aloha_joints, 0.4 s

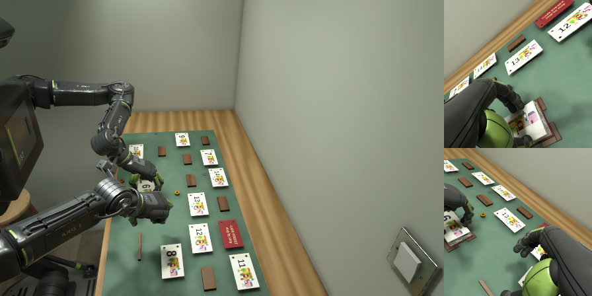R joints 103 73 -106 116 98 -44 21, 440 -221 949, -14 31 -94, 91 42 0, 60, tips 15 9 124, 23 84 126, 6 84 125, -10 40 66, -21 39 60. L joints 83 14 -96 113 44 -93 102, 429 -27 873, 0 0 -100, -100 -3 0, 41, tips 14 -19 124, 24 -74 125, 7 -77 125, -10 -42 56, -22 -42 51. Torso joints 375. Base. Camera 482 -882 1587, 19 82 -53, 98 -19 6
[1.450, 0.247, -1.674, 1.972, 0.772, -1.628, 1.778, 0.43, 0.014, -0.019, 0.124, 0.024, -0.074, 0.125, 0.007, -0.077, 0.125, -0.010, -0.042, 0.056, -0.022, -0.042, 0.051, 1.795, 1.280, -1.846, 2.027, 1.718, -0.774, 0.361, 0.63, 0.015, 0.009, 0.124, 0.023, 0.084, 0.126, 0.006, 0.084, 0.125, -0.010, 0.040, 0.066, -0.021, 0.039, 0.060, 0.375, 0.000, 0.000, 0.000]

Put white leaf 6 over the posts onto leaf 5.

[1.447, 0.247, -1.677, 1.968, 0.767, -1.625, 1.778, 0.27, 0.016, -0.034, 0.121, 0.023, -0.068, 0.124, 0.006, -0.069, 0.123, -0.010, -0.042, 0.056, -0.021, -0.041, 0.051, 1.795, 1.281, -1.846, 2.027, 1.718, -0.774, 0.361, 0.63, 0.015, 0.009, 0.124, 0.023, 0.084, 0.125, 0.006, 0.085, 0.125, -0.010, 0.040, 0.066, -0.021, 0.039, 0.060, 0.375, 0.000, 0.000, 0.000]
